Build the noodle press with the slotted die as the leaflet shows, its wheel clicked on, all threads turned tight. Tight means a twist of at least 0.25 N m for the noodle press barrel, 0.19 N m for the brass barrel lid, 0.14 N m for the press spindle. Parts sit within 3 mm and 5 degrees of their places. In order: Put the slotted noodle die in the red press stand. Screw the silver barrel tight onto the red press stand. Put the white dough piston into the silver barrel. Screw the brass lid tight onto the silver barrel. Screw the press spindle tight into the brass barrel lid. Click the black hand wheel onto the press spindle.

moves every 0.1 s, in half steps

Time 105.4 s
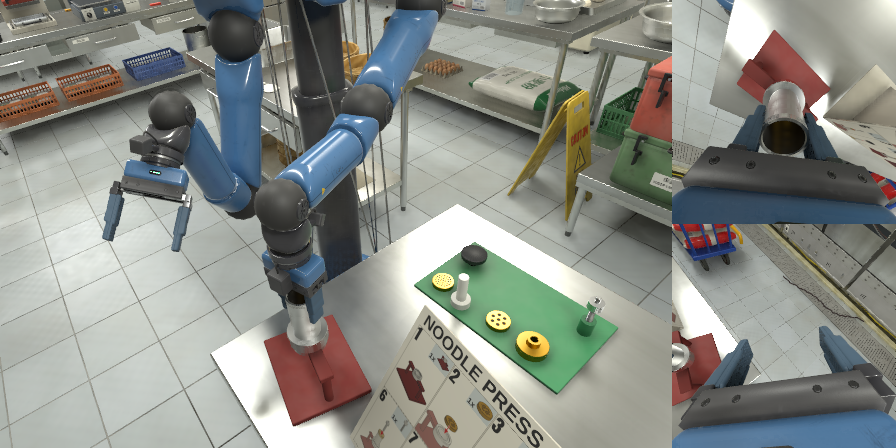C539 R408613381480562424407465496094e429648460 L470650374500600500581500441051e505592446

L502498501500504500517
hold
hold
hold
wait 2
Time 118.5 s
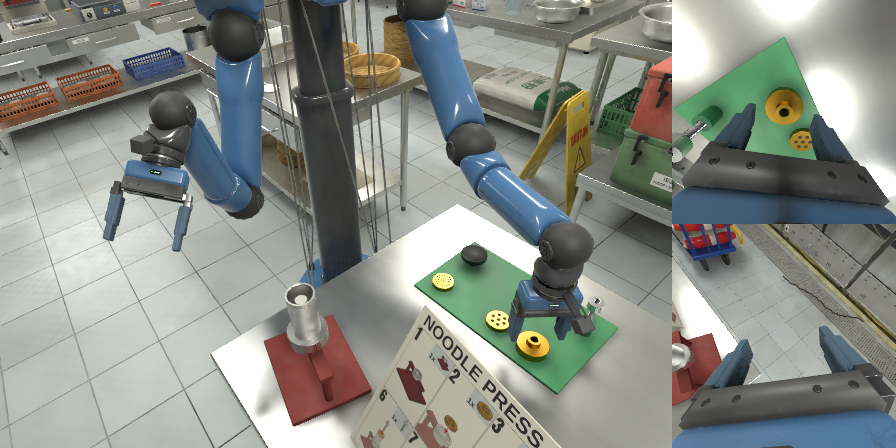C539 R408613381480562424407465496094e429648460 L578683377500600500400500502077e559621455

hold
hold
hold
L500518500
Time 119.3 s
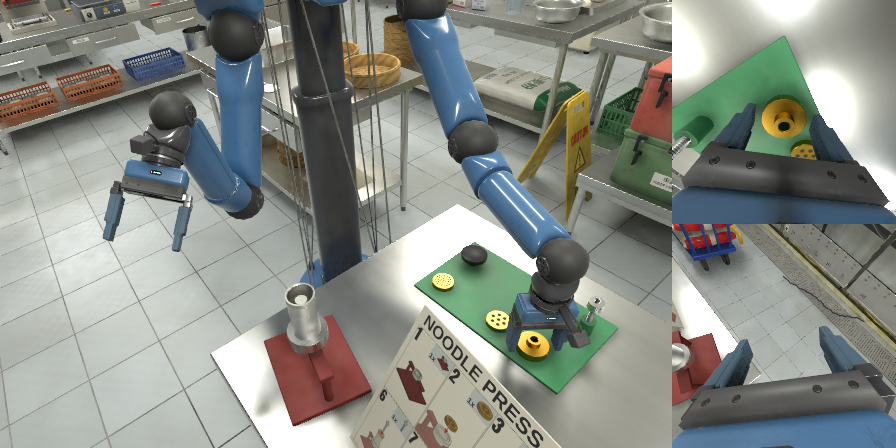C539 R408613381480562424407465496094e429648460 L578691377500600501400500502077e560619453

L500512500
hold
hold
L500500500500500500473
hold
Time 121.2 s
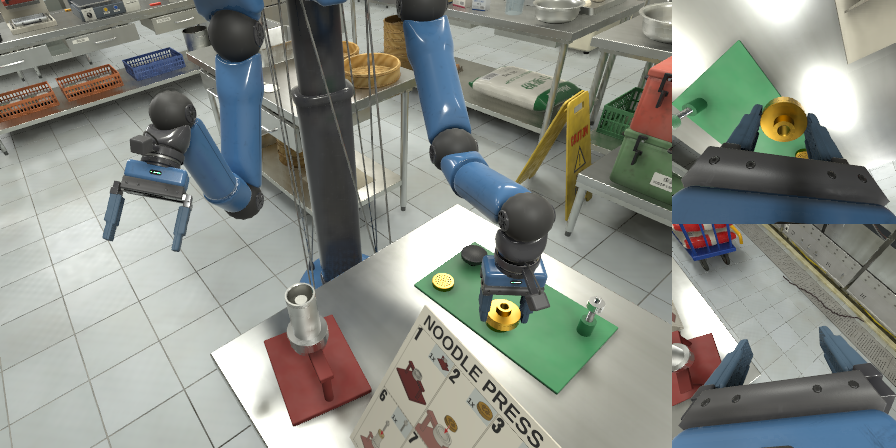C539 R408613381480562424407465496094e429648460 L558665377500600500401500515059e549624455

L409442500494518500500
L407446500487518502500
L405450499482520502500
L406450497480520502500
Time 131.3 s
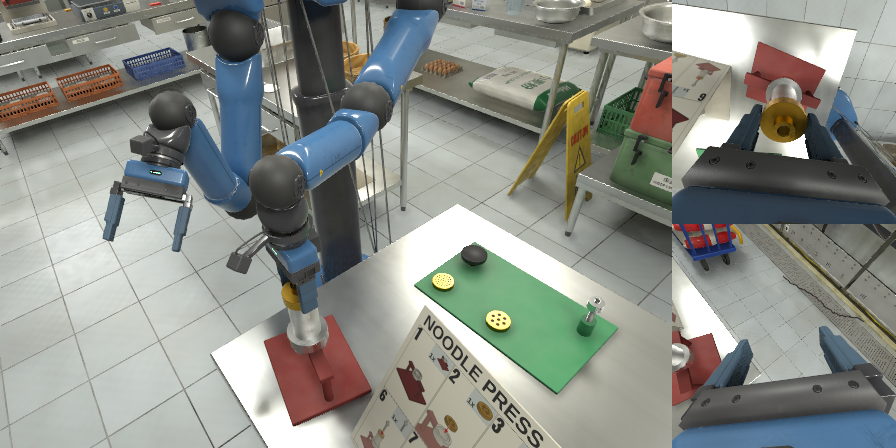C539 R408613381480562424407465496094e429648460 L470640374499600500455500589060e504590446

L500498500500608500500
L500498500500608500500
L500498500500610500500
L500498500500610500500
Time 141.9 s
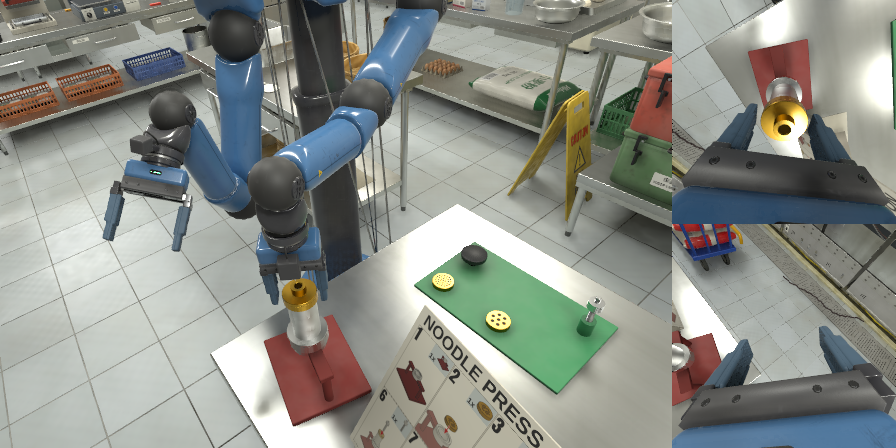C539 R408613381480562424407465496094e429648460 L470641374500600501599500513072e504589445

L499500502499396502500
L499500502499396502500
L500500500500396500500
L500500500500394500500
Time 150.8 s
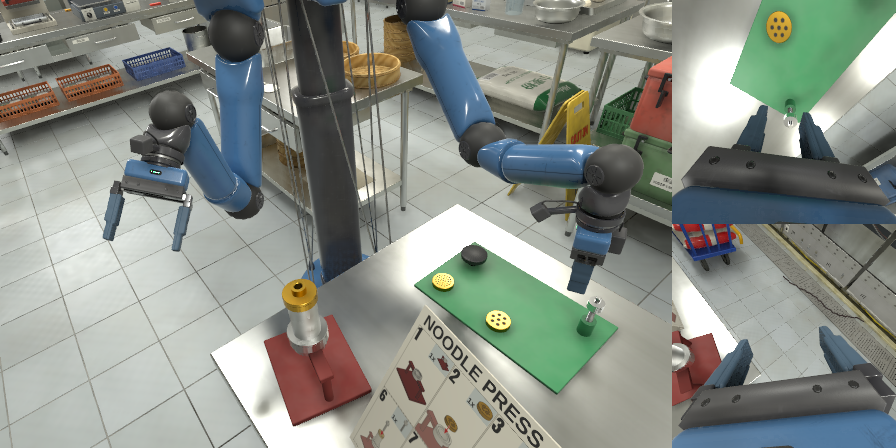C539 R408613381480562424407465496094e429648460 L598657387501600498547502588046e567624460

L570538499511476506500
L551532494502488501500
L525522494
L508514494
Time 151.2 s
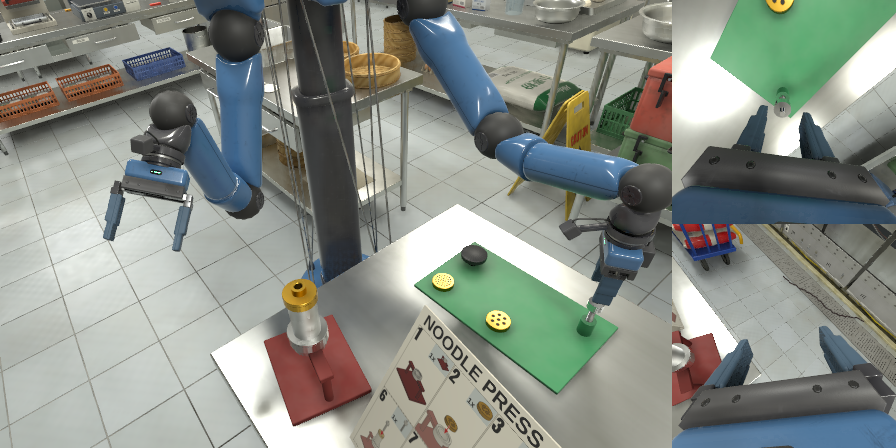C539 R408613381480562424407465496094e429648460 L607664386499600501539500592046e574617457

L501506496
hold
L500500500
hold
L500508500
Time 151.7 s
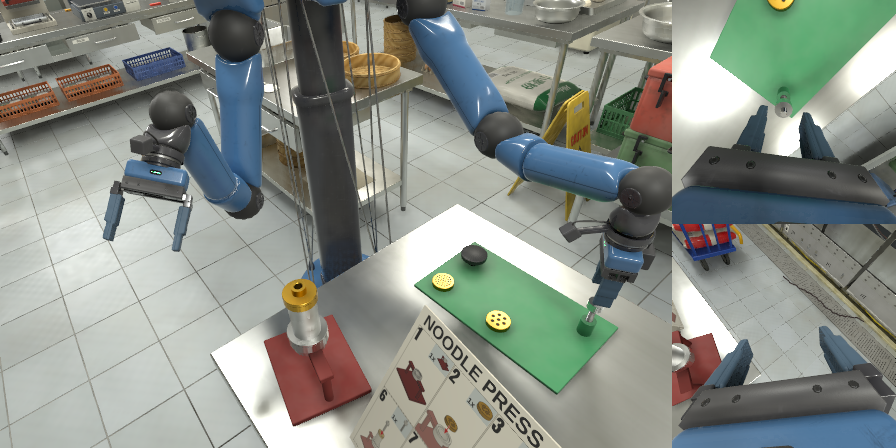C539 R408613381480562424407465496094e429648460 L607664386500600500539500592046e574617457

L500526500
L500544500
L500554500498500499500
L500554500
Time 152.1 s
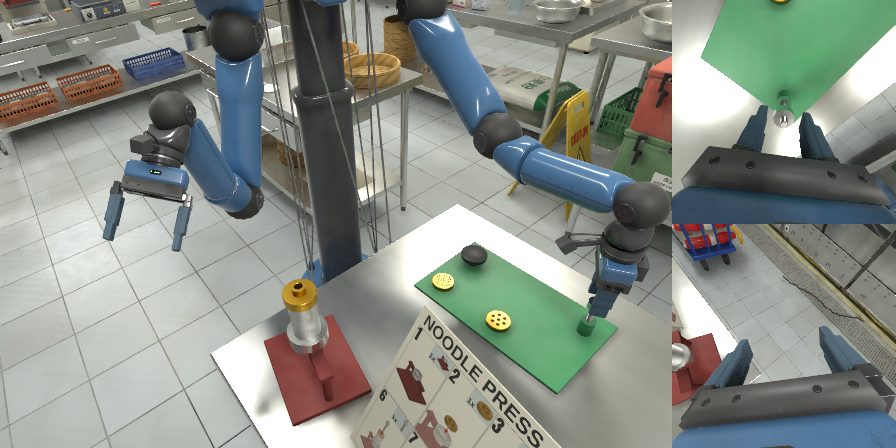C539 R408613381480562424407465496094e429648460 L607673385500600500539500592046e573618458

L500546500
L500532500
L500520500
L499510502
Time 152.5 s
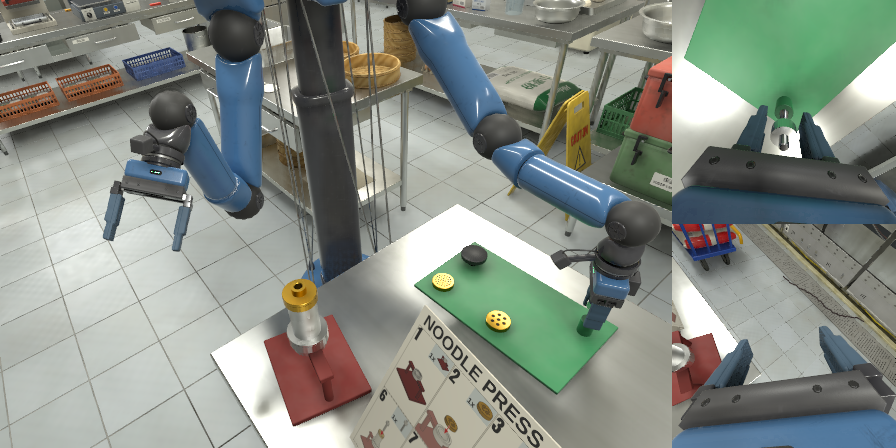C539 R408613381480562424407465496094e429648460 L607681385500600500539500592046e573619458

hold
L500500500
hold
L500500500500500500472
hold
L500498500
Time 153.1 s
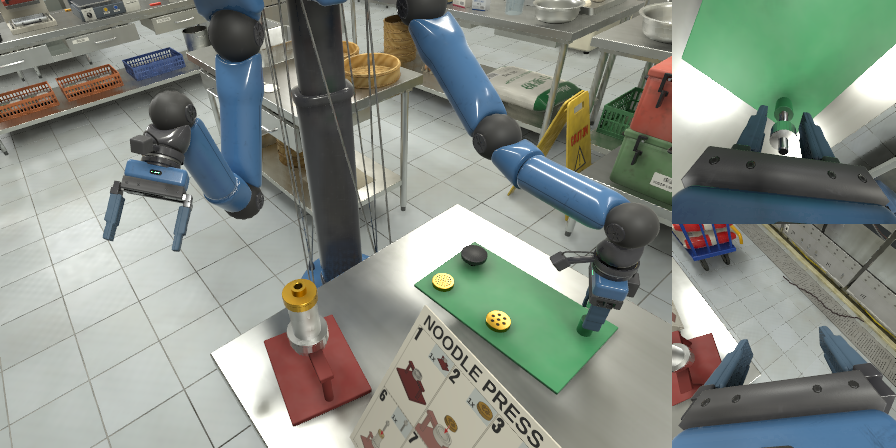C539 R408613381480562424407465496094e429648460 L607682386500600500539500592046e573619458

hold
hold
hold
hold
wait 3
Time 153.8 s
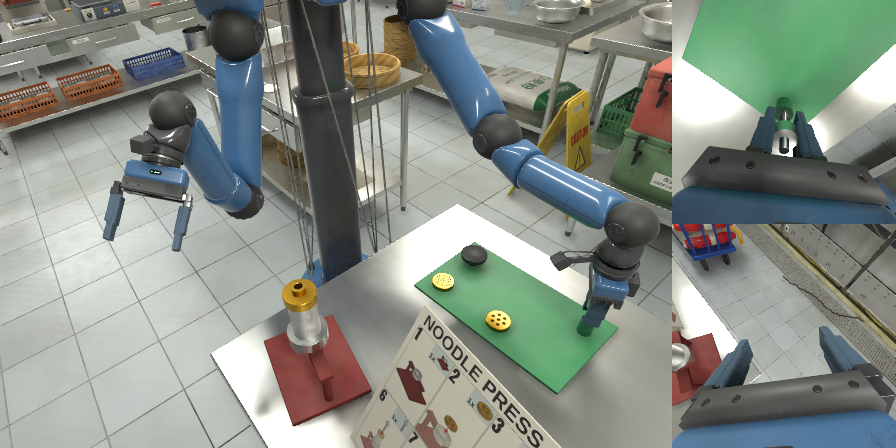C539 R408613381480562424407465496094e429648460 L607682385500600500539500592027e573619458

L500470500
L500438500
L500414500
L496402501
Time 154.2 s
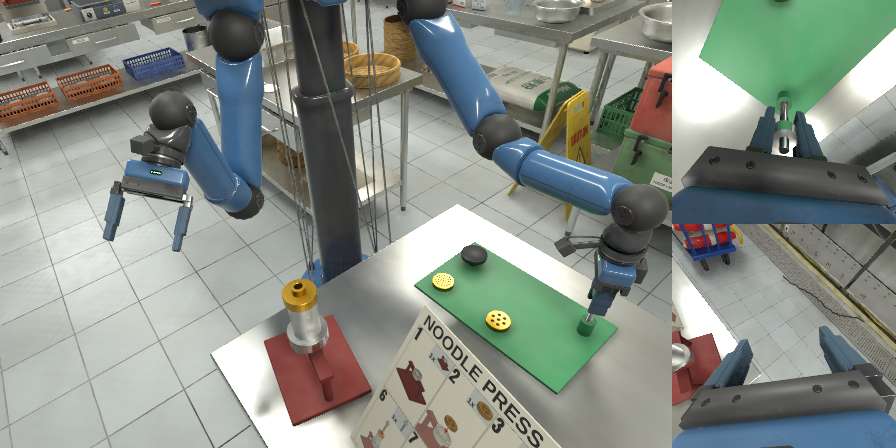C539 R408613381480562424407465496094e429648460 L607670385500600499539501592027e573619458

L475404498500498500500
L451416494500494500500
L438428477497490497500
L431434459492488497500
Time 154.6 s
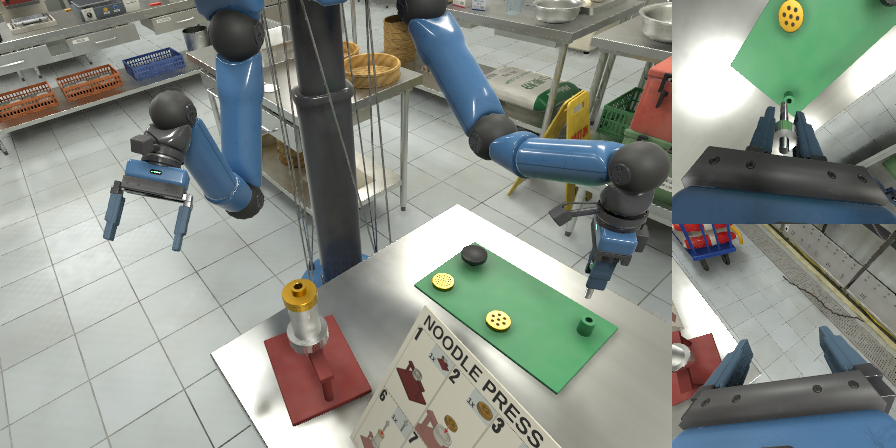C539 R408613381480562424407465496094e429648460 L599651383501600498535502594027e570617455

L427440454490482499500
L426444451490478499500
L423448452494474500500
L420448455495472502500
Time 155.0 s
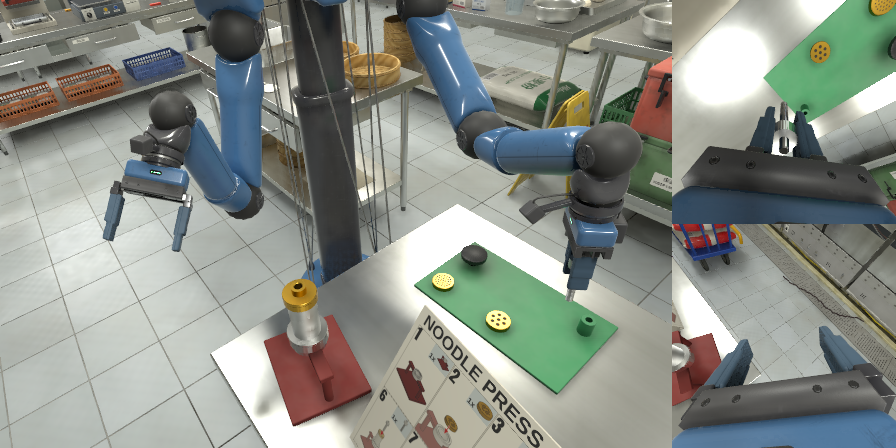C539 R408613381480562424407465496094e429648460 L582639372503600492519507598027e562611448

L418450457499472504500
L416452461502472505500
L416452467509472505500
L414454473513472505500
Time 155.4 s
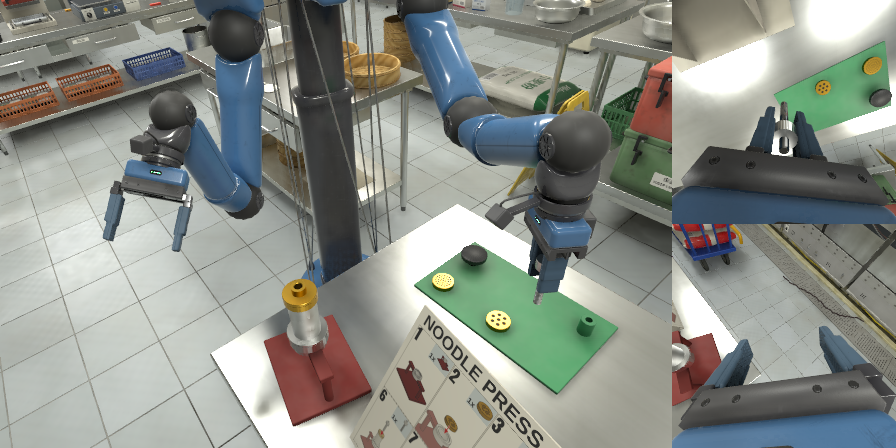C539 R408613381480562424407465496094e429648460 L563628363502600495497505600027e553598440

L412454474509472503500
L409454475504470501500
L406456478499470502500
L406458484499472502500
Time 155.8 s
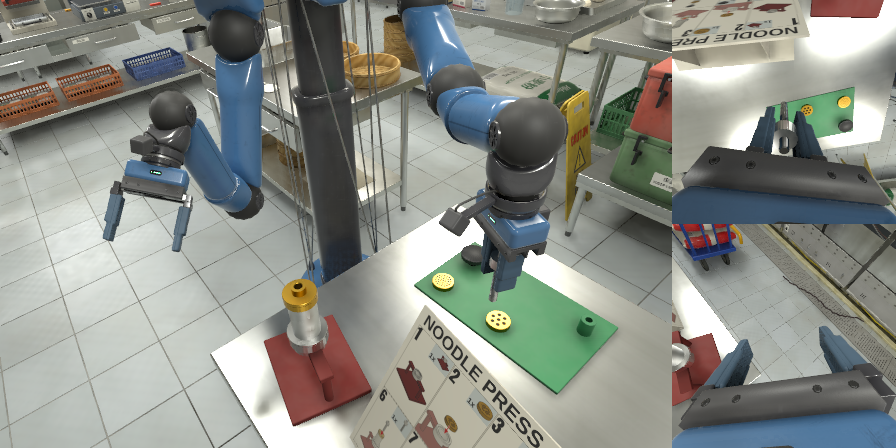C539 R408613381480562424407465496094e429648460 L543619358500600500475500597027e542580435

L405460488500472500500
L403462492498472499500
L403466498496472501500
L401468504495470502500
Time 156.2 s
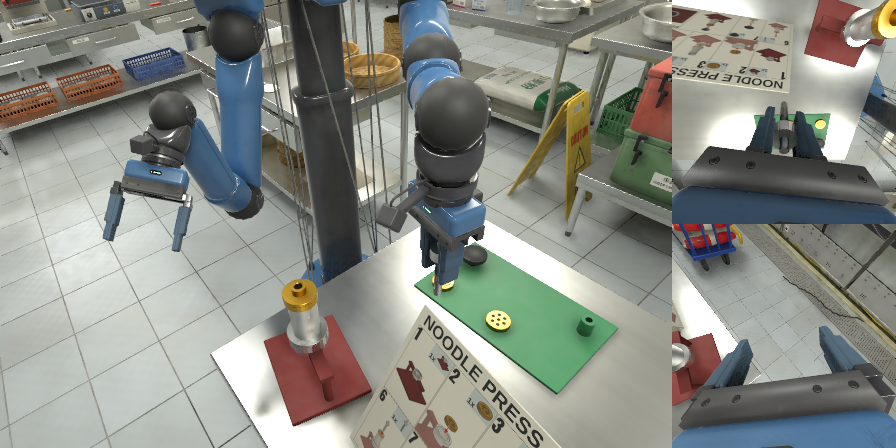C539 R408613381480562424407465496094e429648460 L521611356501600499454501589027e531567434

L401472510495470502500
L401476517497472503500
L401482523499472502500
L401486529501472503500
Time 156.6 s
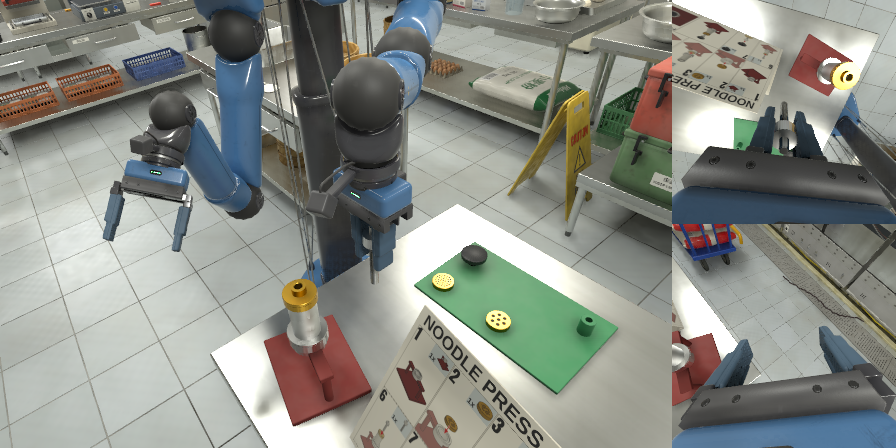C539 R408613381480562424407465496094e429648460 L499606359500600497435502576027e519564437

L404496539504474501500
L408508545504478499500
L414524547504482499500
L426538544503486499500
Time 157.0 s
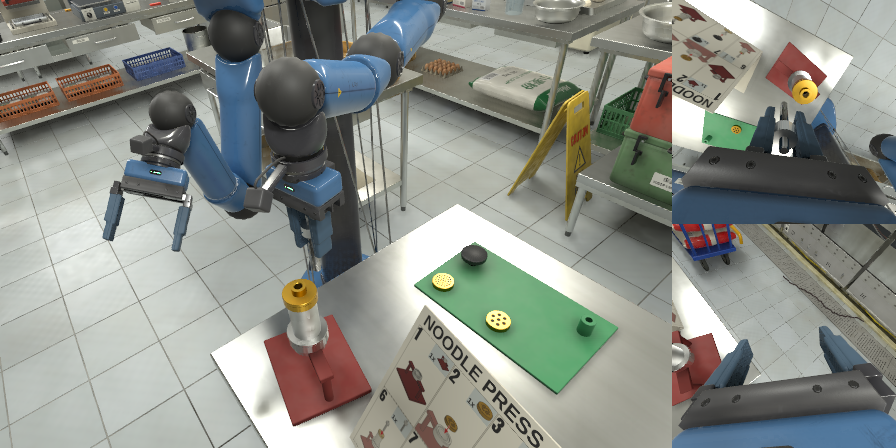C539 R408613381480562424407465496094e429648460 L478608368500600499423500564027e507568440

L450550536502492501500
L471554522
L488542511
L499526504500500500500
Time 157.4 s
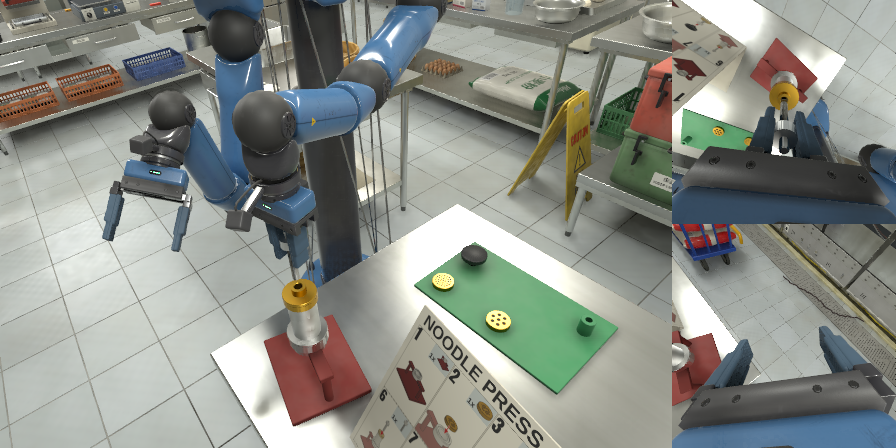C539 R408613381480562424407465496094e429648460 L470618374500600500421500561027e503580444

hold
L499500502
hold
hold
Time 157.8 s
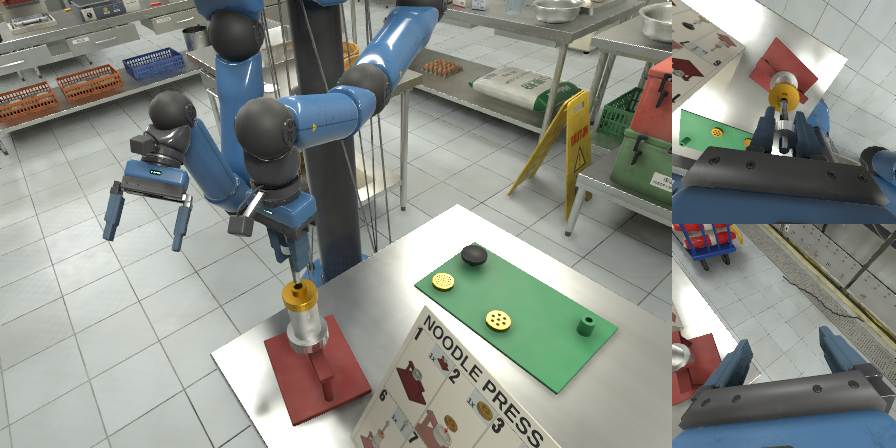C539 R408613381480562424407465496094e429648460 L470620374500600500421500561027e503581444

L502510501
L502520501500498500500
L502524501
L500522500
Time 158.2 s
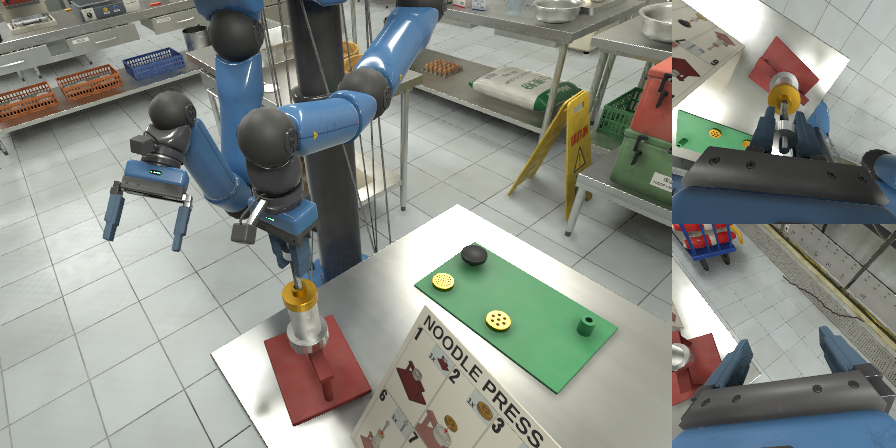C539 R408613381480562424407465496094e429648460 L470624374500600500420500560027e504584444

L500520500
L499518502
L499514502
L500508500
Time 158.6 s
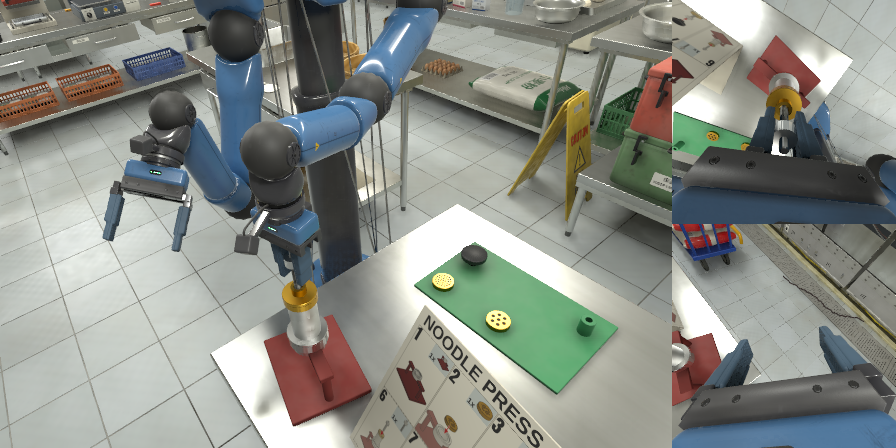C539 R408613381480562424407465496094e429648460 L470628374500600500420500560027e504586445

hold
hold
hold
L500502500500548500500
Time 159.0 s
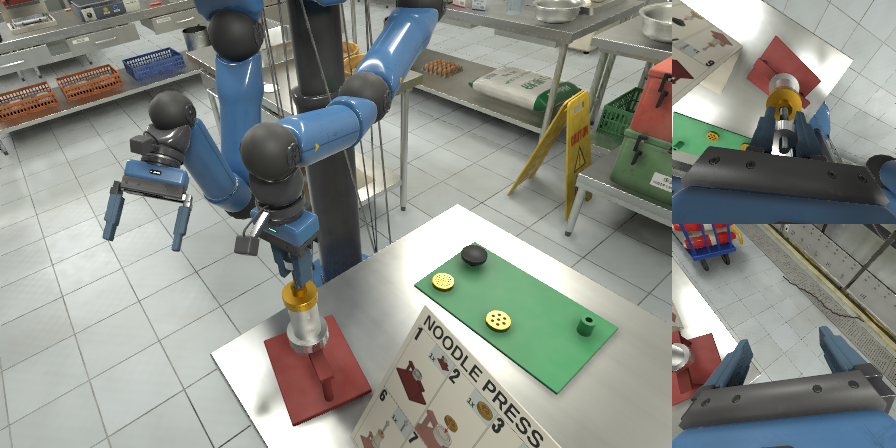C539 R408613381480562424407465496094e429648460 L470628374500600500423500564027e504585444

L500502500500594500500
L500502500500608500500
L500502500500608500500
L500502500500610500500
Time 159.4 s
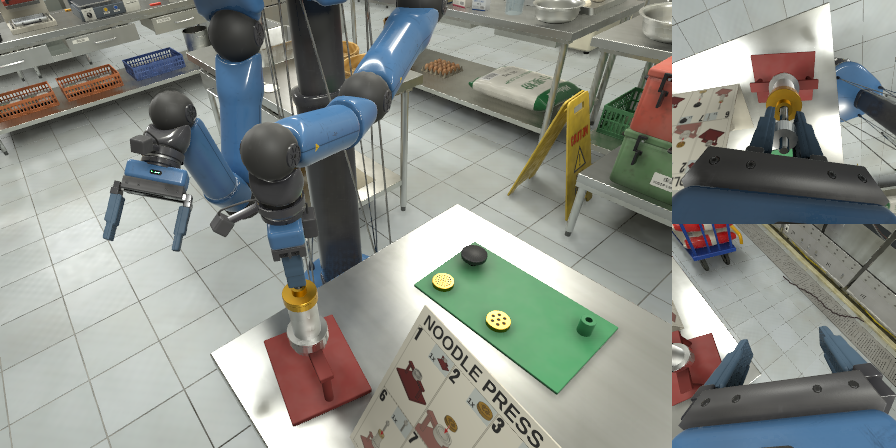C539 R408613381480562424407465496094e429648460 L470628374500600500495500600027e504585444

L500502500500610500500
L500502500500608500500
L500502500500608500500
L500502500500610500500
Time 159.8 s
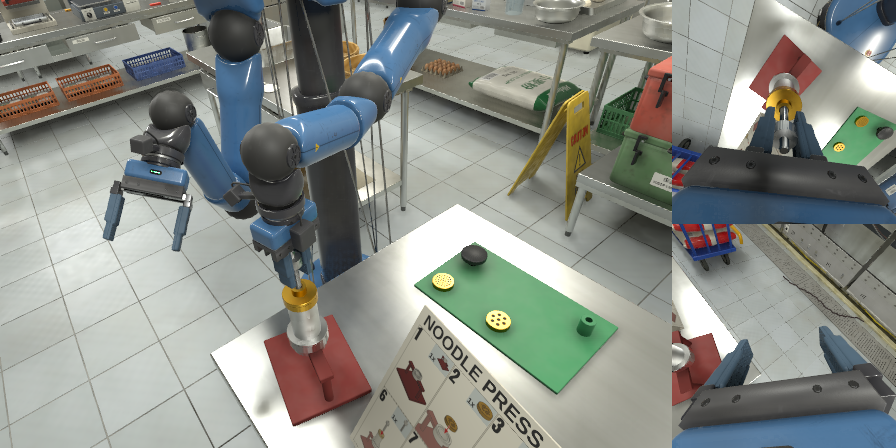C539 R408613381480562424407465496094e429648460 L470628374500600500571500571027e504585444

L500502500500610500500
L500502500500608500500
L500502500500608500500
L500502500500610500500
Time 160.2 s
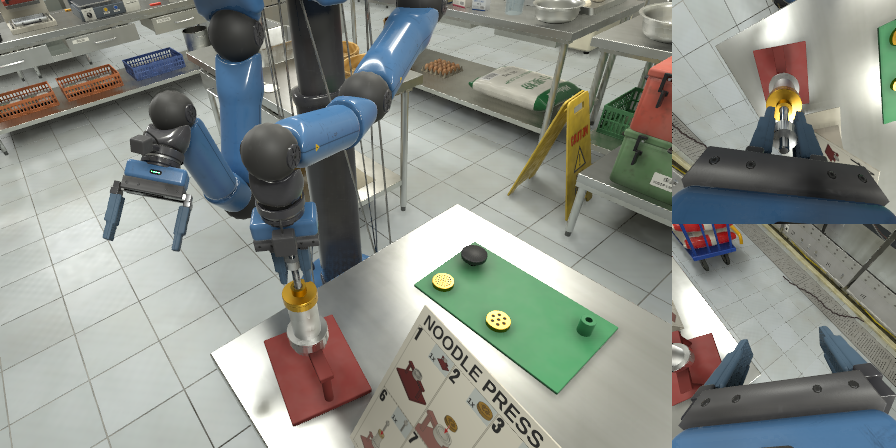C539 R408613382480562424407465496094e429648460 L470629374500600500600500495027e504585444

L499502502500610500500
L499502502500608500500
L499502502500608500500
L499502502500610500500
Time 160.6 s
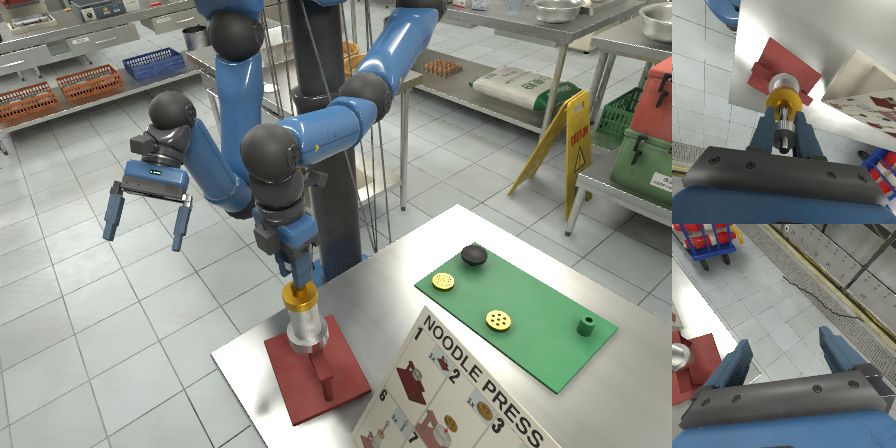C539 R408613381480562424407465496094e429648460 L470629374500600500563500422027e504586445

L499502502500610500500
L499502502500608500500
L499502502500608500500
L499502502500610500500
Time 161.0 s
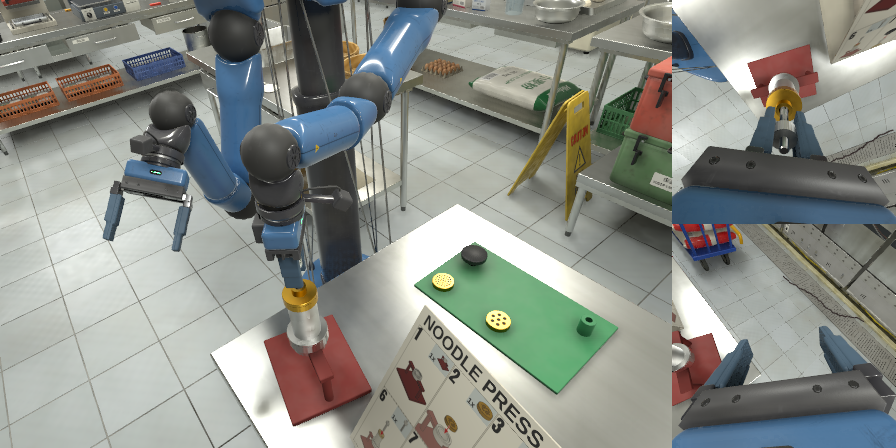C539 R408613381480562424407465496094e429648460 L470629374500600500484500401027e504585445

L499502502500610500500
L499502502500608500500
L499502502500608500500
L501502503500610500500
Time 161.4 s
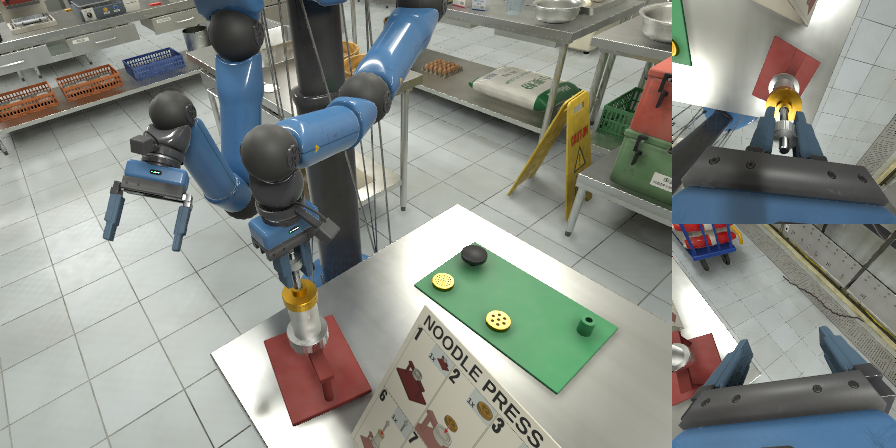C539 R408613381480562424407465496094e429648460 L470629374500600500416500446027e504586445

L501504503500602500513
L499504502500562500500
L499504502500522500500
hold
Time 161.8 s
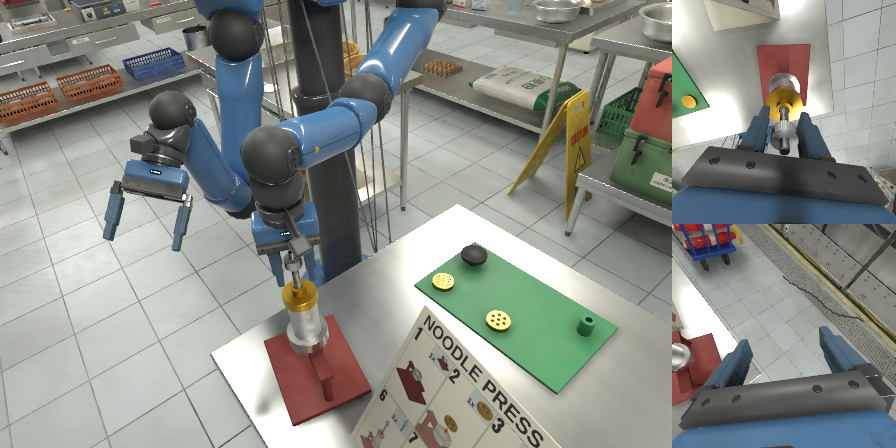C539 R408613382480562424407465496094e429648460 L470630374500600500402500482040e504586445

hold
hold
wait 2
L502498501500452500500
L502498501500406500500
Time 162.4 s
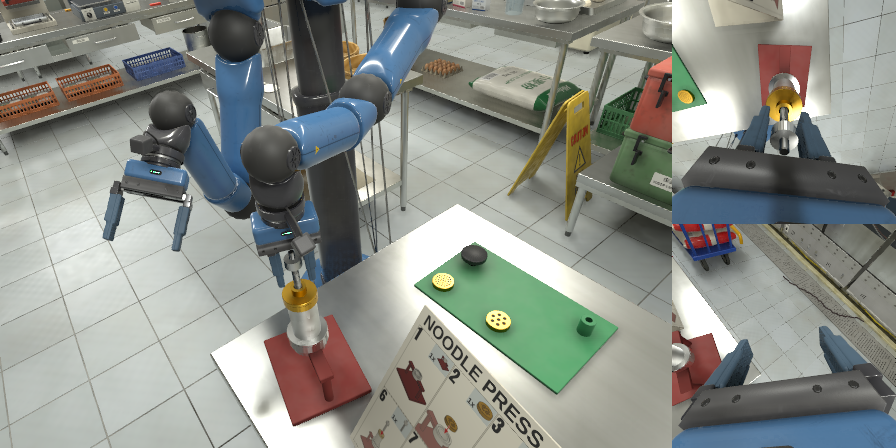C539 R408613381480562424407465496094e429648460 L470629374500600500406500467040e504586445

L500500500500394500500
L500500500500392500500
L500498500500390500500
L500498500500390500500
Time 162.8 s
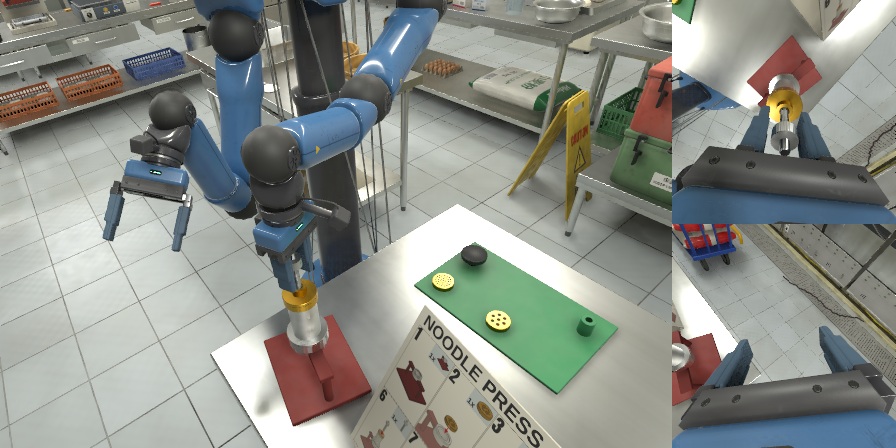C539 R408613381480562424407465496094e429648460 L470629374500600500461500408040e504586445

L500500500500392500500
L499500502500392500500
L499500502500392500500
L500500500500392500500
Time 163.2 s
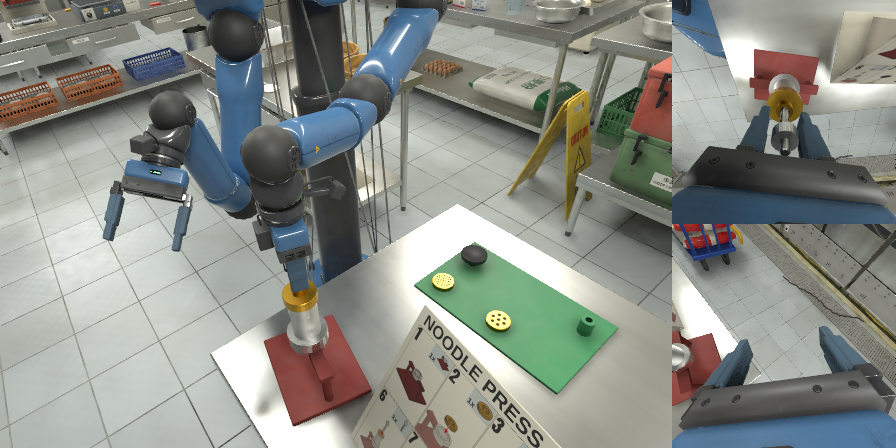C539 R408613381480562424407465496094e429648460 L470629374500600500542500409040e504586445

L500500500500392500500
L500498500500390500500
L500498500500392500500
L502498501500392500500
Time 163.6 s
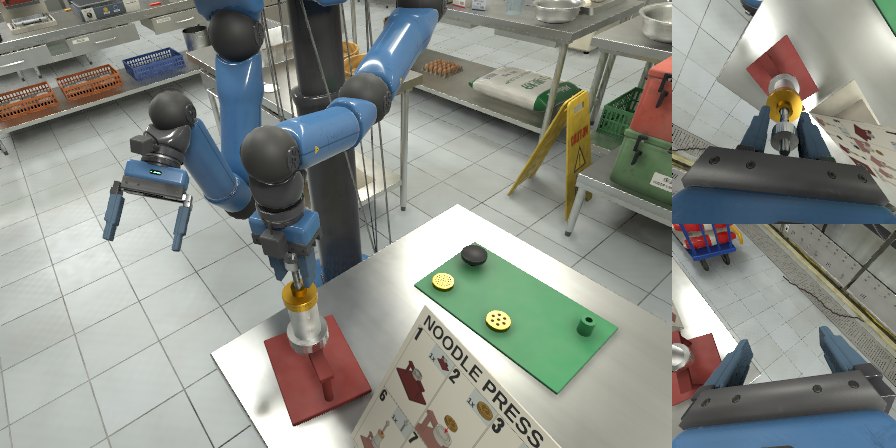C539 R408613381480562424407465496094e429648460 L470629374500600500595500470040e504586445

L501500503499390502500
L500500500499390502500
L500500500500392500500
L500498500500392500500
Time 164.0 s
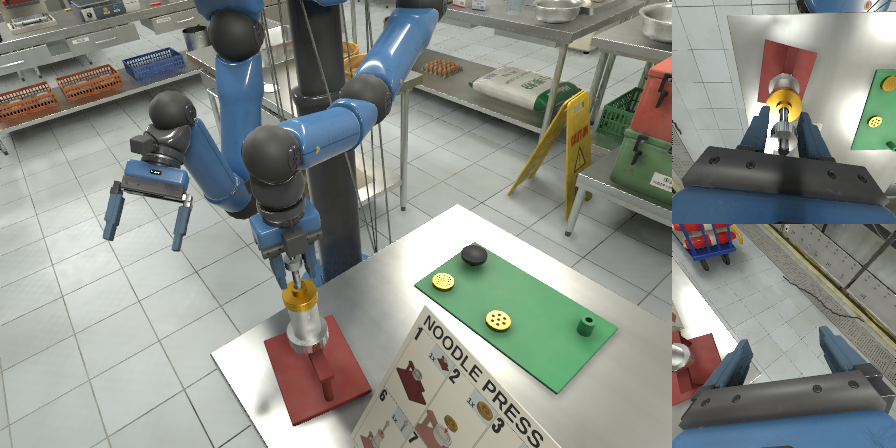C539 R408613381480562424407465496094e429648460 L470629374500600500586500552040e504586445

L499500502500392500500
L499500502500392500500
L500500500500392500500
L500500500500392500500
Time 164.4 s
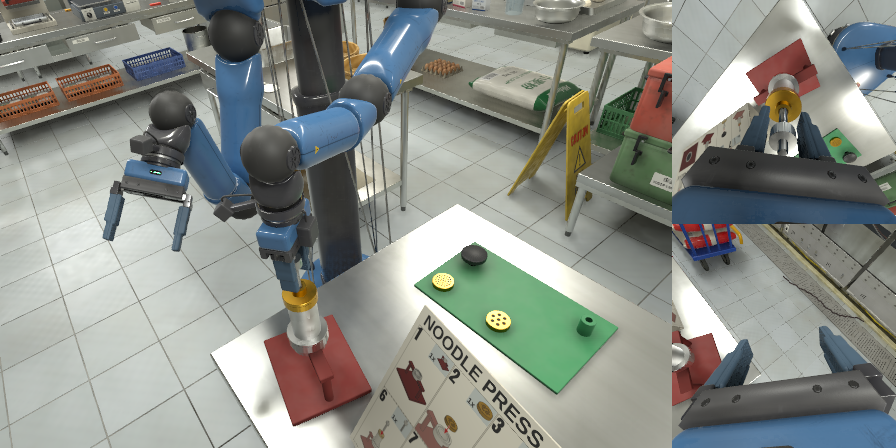C539 R408613381480562424407465496094e429648460 L470629374500600500519500598040e504586445

L500498500500392500500
L500498500500390500500
L500498500500390500500
L502500501500400500500
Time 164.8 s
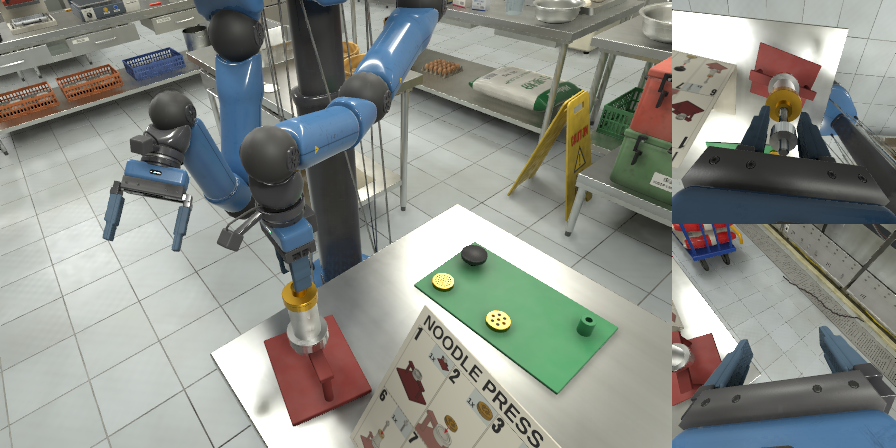C539 R408613381480562424407465496094e429648460 L470629374500600500440500580040e504585445

L502500501500438500500
hold
hold
L499498502498500499477
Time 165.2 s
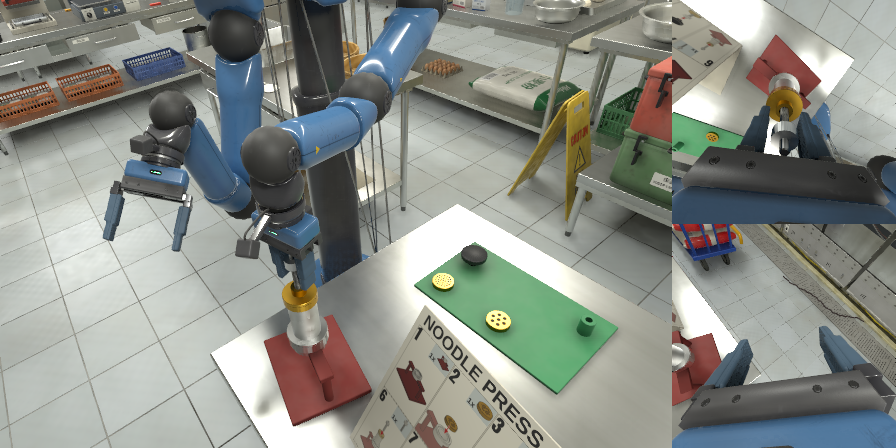C539 R408613381480562424407465496094e429648460 L470629374500600501420500561040e504586445

hold
hold
L500500500
hold
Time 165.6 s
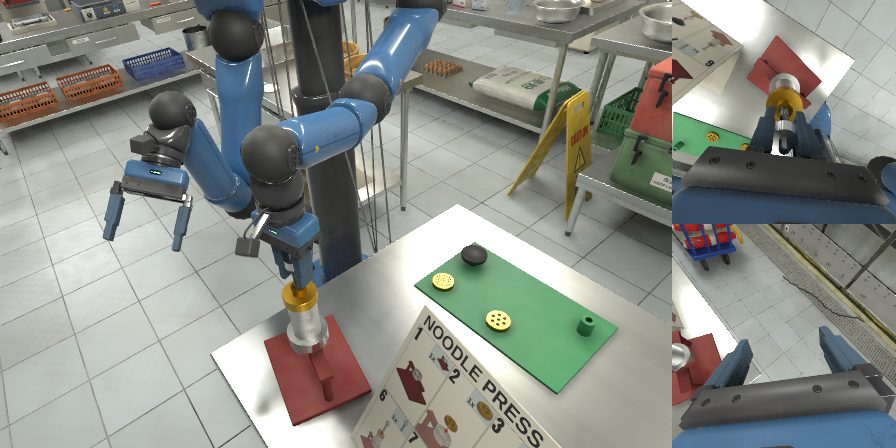C539 R408613381480562424407465496094e429648460 L470629374501600500420501560027e504586445

hold
hold
hold
L499500502502546501500
L499500502502594501500
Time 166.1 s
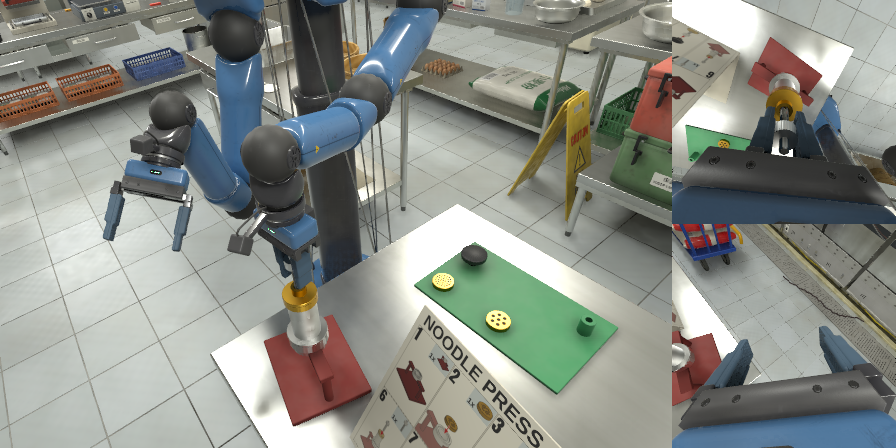C539 R408613381480562424407465496094e429648460 L470629374500600500437500578027e504586445

L499500502500608500500
L497500501500608500500
L497500501502610501500
L499500502500610500500
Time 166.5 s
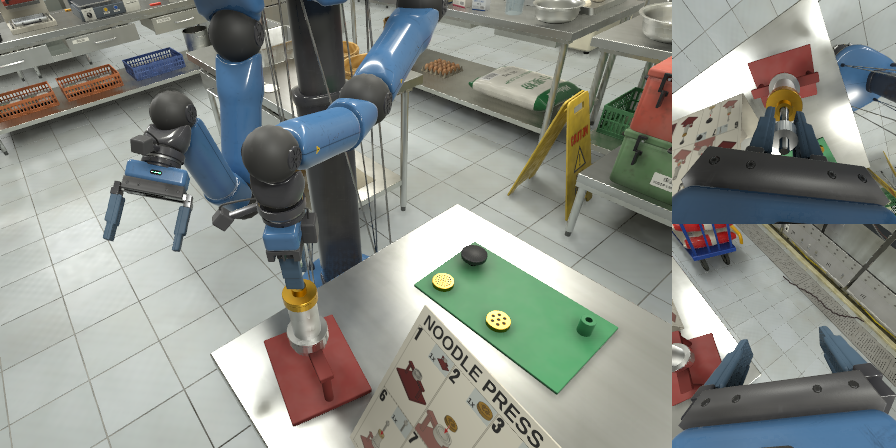C539 R408613381480562424407465496094e429648460 L470629374500600500516500599027e504586445

L499500502500608500500
L499500504500608500500
L499500504500610500500
L499500504501610498500
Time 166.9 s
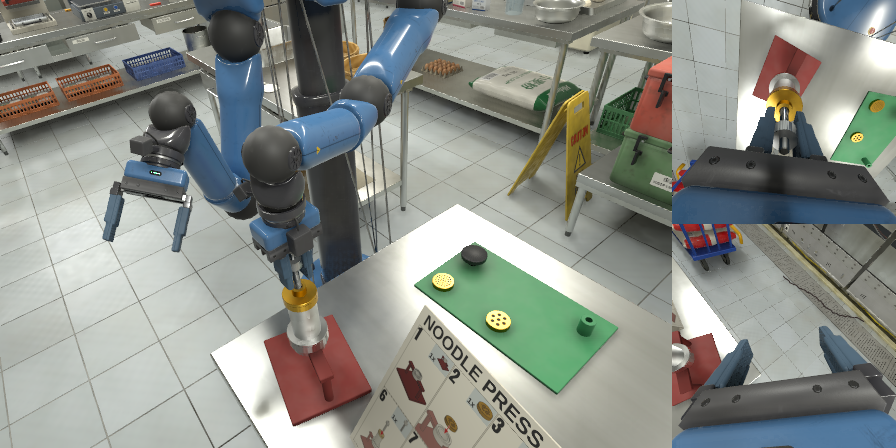C539 R408613381480562424407465496094e429648460 L470629373500600500584500554027e504587445

L499500504500608500500
L499500504500608500500
L501500504501610498500
L501500504500610500500
